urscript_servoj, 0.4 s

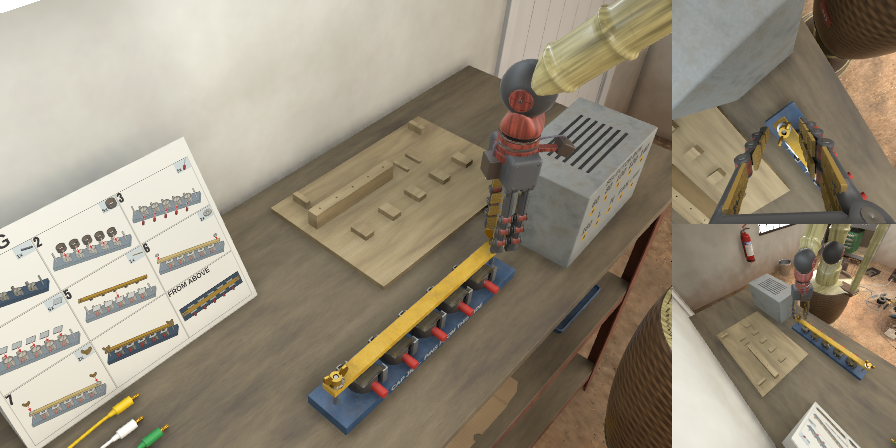R joints -25 -5 35 109 0 41 -41, 423 186 953, 0 0 -100, -91 41 0, 48. Torso joints 190. Base. Camera -99 910 1740, 60 -44 -67, -59 -81 0
servoj([-0.4394, -0.0923, 0.6193, 1.8976, 0.0023, 0.7141, -0.7077])
rq_move(162)
set_torso([0.190])
set_base([0.000, 0.000, 0.0000])

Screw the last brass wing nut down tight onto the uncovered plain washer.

servoj([-0.4424, -0.0892, 0.6184, 1.8973, -0.0017, 0.7156, -1.6130])
set_base([0.000, 0.000, 0.0002])
